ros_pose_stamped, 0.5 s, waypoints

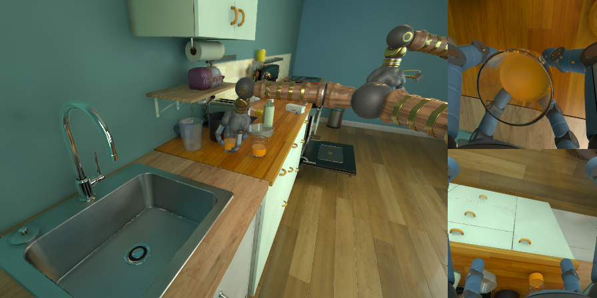R 632 -231 255, 0 0 -100, 0 100 0, 195, tips 0 -110 179, 109 0 179, 0 109 179, -109 0 179. L 970 293 85, 35 -1 -94, -22 -97 -7, 66, tips 0 48 179, 48 -1 178, -1 -38 178, -46 0 179. Camera 181 809 501, 77 -47 -44, -51 -86 2
right_pose: {position: {x: 0.6323, y: -0.2311, z: 0.2548}, orientation: {x: 0.000, y: -1.000, z: 0.000, w: 0.000}}
right_gripper: {position: 0.1954}
right_thumb: {thumb_x: 0.0000, thumb_y: -0.1096, thumb_z: 0.1789}
right_index: {index_x: 0.1094, index_y: 0.0000, index_z: 0.1790}
right_middle: {middle_x: 0.0000, middle_y: 0.1094, middle_z: 0.1790}
right_ring: {ring_x: -0.1094, ring_y: 0.0000, ring_z: 0.1790}
left_pose: {position: {x: 0.9697, y: 0.2935, z: 0.0853}, orientation: {x: -0.977, y: 0.113, z: -0.179, w: 0.014}}
left_gripper: {position: 0.0662}
left_thumb: {thumb_x: 0.0000, thumb_y: 0.0479, thumb_z: 0.1788}
left_index: {index_x: 0.0481, index_y: -0.0014, index_z: 0.1779}
left_middle: {middle_x: -0.0013, middle_y: -0.0379, middle_z: 0.1781}
left_ring: {ring_x: -0.0464, ring_y: -0.0001, ring_z: 0.1786}

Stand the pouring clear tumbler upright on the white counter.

right_pose: {position: {x: 0.6323, y: -0.2311, z: 0.2552}, orientation: {x: 0.000, y: -1.000, z: 0.000, w: 0.000}}
left_pose: {position: {x: 1.0314, y: 0.3010, z: 0.0523}, orientation: {x: -0.970, y: 0.101, z: -0.216, w: -0.040}}
left_gripper: {position: 0.0516}
left_thumb: {thumb_x: 0.0000, thumb_y: 0.0258, thumb_z: 0.1707}
left_index: {index_x: 0.0197, index_y: 0.0001, index_z: 0.1679}
left_middle: {middle_x: -0.0004, middle_y: -0.0101, middle_z: 0.1651}
left_ring: {ring_x: -0.0171, ring_y: 0.0003, ring_z: 0.1671}
